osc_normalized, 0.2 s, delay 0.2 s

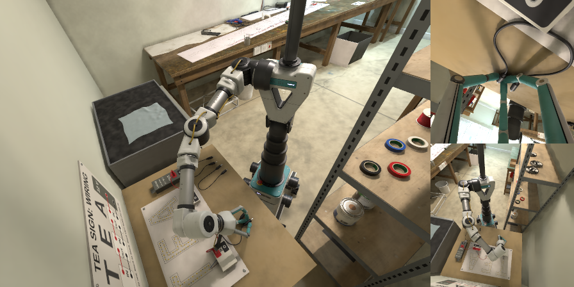R 553 50 11, -55 30 -78, -47 -88 0, 7, tips 0 -13 199, 3 7 196, -6 7 197. Base. Camera 860 178 835, -56 -42 -72, -50 86 -11

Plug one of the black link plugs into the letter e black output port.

[0.003, -0.001, 0.022, -0.019, -0.035, 0.001, 1.00, 0.000, 0.007, -0.006, -0.013, -0.006, -0.006, 0.013, -0.012, -0.006, 0.000, 0.000, 0.000]
